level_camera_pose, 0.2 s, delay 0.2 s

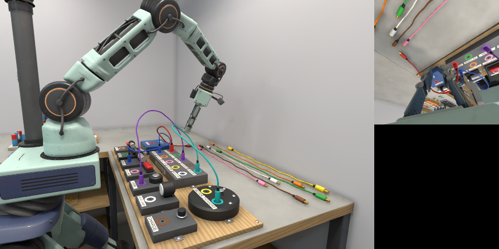R 8 182 975, -39 91 11, -2 11 -99, 28. Base. Camera 309, 0 17 99, 100 -1 0
R502545494461591511498511401028 B500500500

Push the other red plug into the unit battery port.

R499545515523596517518513402028
